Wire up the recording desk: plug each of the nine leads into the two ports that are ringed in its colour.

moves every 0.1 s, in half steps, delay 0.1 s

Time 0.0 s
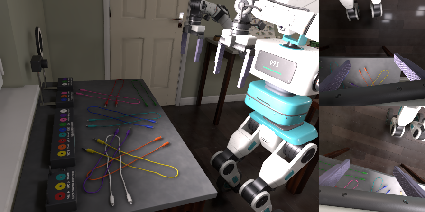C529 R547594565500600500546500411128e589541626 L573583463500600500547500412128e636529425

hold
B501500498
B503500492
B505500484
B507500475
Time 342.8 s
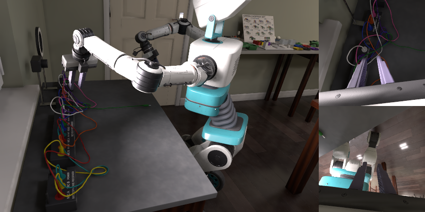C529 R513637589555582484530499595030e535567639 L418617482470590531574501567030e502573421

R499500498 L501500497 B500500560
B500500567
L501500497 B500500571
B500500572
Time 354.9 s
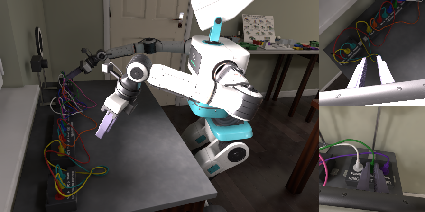C529 R367650580422556474468500595011e491596614 L465617406459590512531501595030e565573395

hold
hold
hold
R500502500
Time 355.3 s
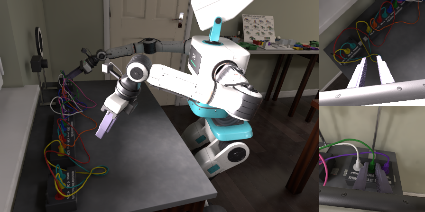C529 R367651580422557474468500595021e491596614 L465617406459590512531501595030e565573395

R503500501
R512488504e504474522
R527472509501500497500e509454541
R542452515502500495500e521440558
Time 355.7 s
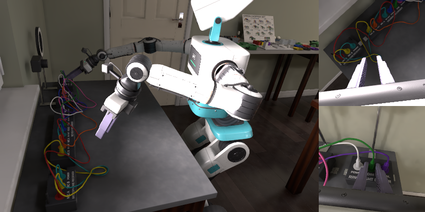C529 R369649581422558474468500595021e492591619 L464617406459590512531501595030e565573395

R556438518503500490500
R568422524503500486500
R575408525506500481509
R577402525509498473500
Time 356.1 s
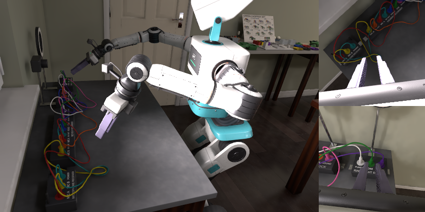C529 R382634586427564476469500595021e500576633 L464617406459590512531501595030e565573395

R572402522512498468500
R565420519512498464500
R555444516511500462500
R534484507507498474500
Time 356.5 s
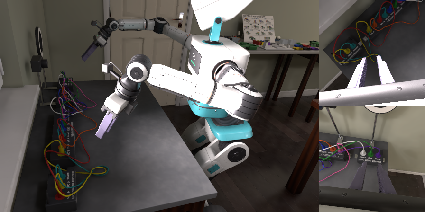C529 R397615591444581482469499595030e502565632 L465617406459590512531501595030e565573395

R515516501504498488500
R504522500
hold
hold
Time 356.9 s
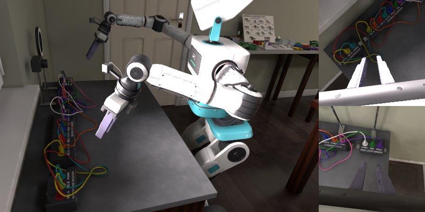C529 R400617592452586485468499595030e501565631 L464617406459590512531501595030e565573395

hold
hold
hold
hold
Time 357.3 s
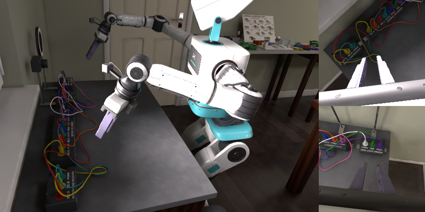C529 R400617592452586485468499595030e501565631 L464617406459590512531501595030e565573395

hold
hold
hold
